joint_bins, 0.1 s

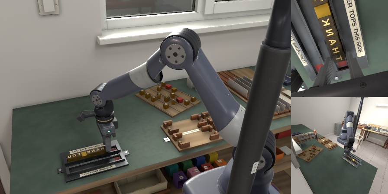R joints -46 47 76 0 57 135, 416 365 42, 0 -1 -100, 100 1 0, 31. Torso joints 410. Base. Camera -387 526 728, 80 -32 -50, -36 -93 1

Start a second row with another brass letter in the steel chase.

132 125 124 127 136 118 72 128 128 128 128
